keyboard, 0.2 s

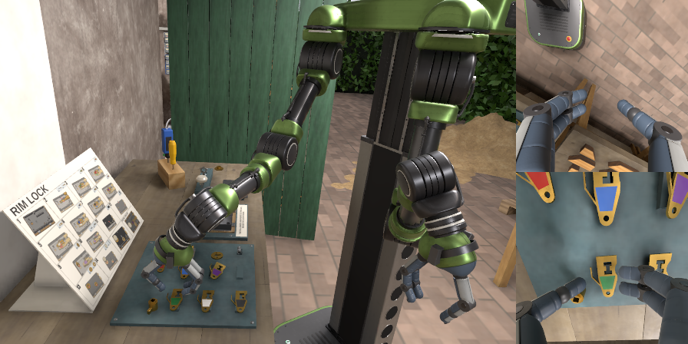R -172 590 670, -3 100 0, 100 3 3, 40, tips 0 -29 130, 12 28 131, -12 28 131. L 339 434 491, 0 100 0, 53 0 -85, 43, tips 0 31 145, 12 -29 146, -12 -30 146. Base. Camera 616, 2 37 93, 100 -6 0

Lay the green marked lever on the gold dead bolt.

R> d2 f11 w1
